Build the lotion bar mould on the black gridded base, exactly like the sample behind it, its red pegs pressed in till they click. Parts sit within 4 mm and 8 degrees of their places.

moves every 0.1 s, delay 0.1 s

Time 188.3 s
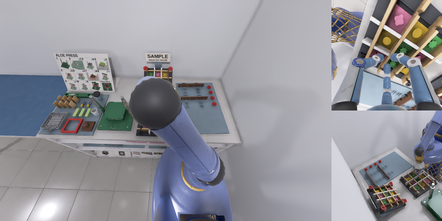C557 R487665338501600495503505600019t500483647i516509647m485510647e494545285 E501557

R532500544503499500500e504510529
R532500543503499500500e506510529
R531500543503499500500e507511529
R531500543504499500500e508512529
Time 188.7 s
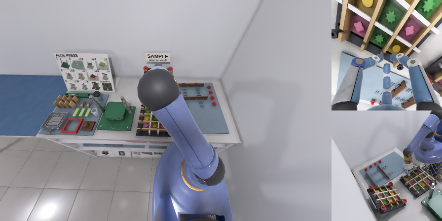C557 R500665357501600497502503600018t500483646i515509647m485509647e496550299 E501557

R531499543504499500500
R531499543504499500500
R531500543504499500500
R531500543504499500500
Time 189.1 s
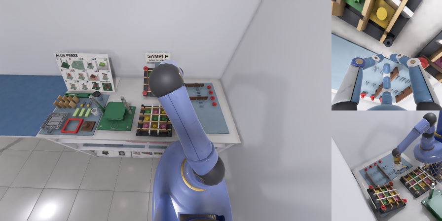C557 R514665376501600501500499600018t500483646i515509647m485509647e500556312 E501557

R530500543
R531500543503500500500e517522528
R531500543504499500500e518523527
R530499543504499500500e522524526
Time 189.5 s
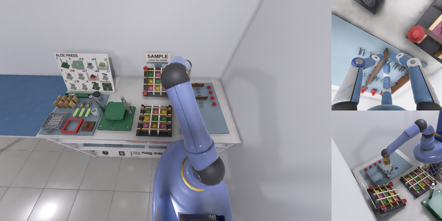C557 R527665395500600505499495600018t500483646i515509647m485509647e508565325 E501557

R530500543e526527526
R530500543503500500500e529531527
R529500543e533536526
R527501541e538543526
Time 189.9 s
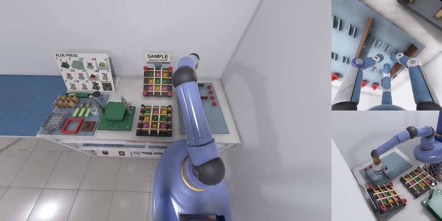C557 R542664417500600509499491600018t500483646i515509647m485509647e519577337 E501557

R523503536
R518506528501499501500
R510508517
R504508509
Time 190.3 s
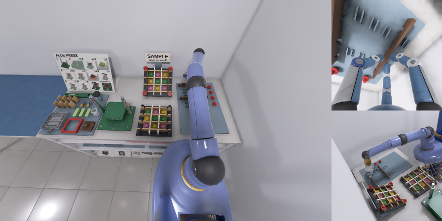C557 R553666432500600509498491600018t500483646i515509647m485509647e538598347 E501557

R500504504
hold
R500500501
hold
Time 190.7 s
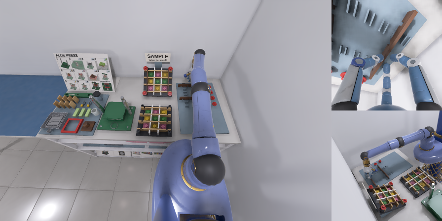C557 R554668434500600510498490600018t500483646i515509647m485509647e543605348 E501557

hold
hold
R500504501t500495500i504502500m496502500
R501510501
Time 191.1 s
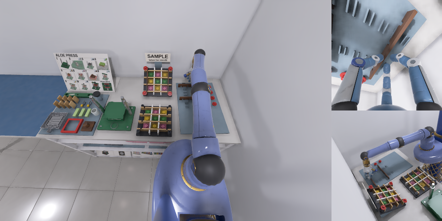C557 R554668434500600510498490599018t500483646i515509647m485509647e543606348 E501557

R501513501500501500500
R501513501
R501510501
R500506500
